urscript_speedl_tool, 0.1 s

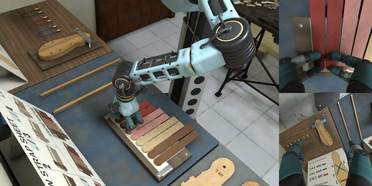R -253 441 970, 0 100 0, 24 0 -97, 112, tips 19 -66 131, 19 66 131, -19 66 131, -19 -66 131. L 0 755 580, 3 100 3, 64 0 -77, 19, tips 19 17 108, 19 -17 109, -19 -17 107, -19 17 107. Base. Camera 1590, 5 72 69, 100 -6 0

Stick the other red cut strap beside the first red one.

speedl(in_tool([0.000, 0.000, 0.000, 0.00, 0.00, 0.00]), a=5) # right
rq_move(0) # right
set_thumb([0.000, 0.000, 0.000]) # right
set_index([0.000, 0.000, 0.000]) # right
set_middle([0.000, 0.000, 0.000]) # right
set_ring([0.000, 0.000, 0.000]) # right
speedl(in_tool([0.004, 0.007, -0.043, 0.00, 0.00, 0.00]), a=5) # left
rq_move(181) # left
set_thumb([0.000, 0.119, 0.032]) # left
set_index([0.000, -0.110, 0.034]) # left
set_middle([0.000, -0.111, 0.038]) # left
set_ring([0.000, 0.119, 0.038]) # left
set_base([0.000, 0.000, 0.00])
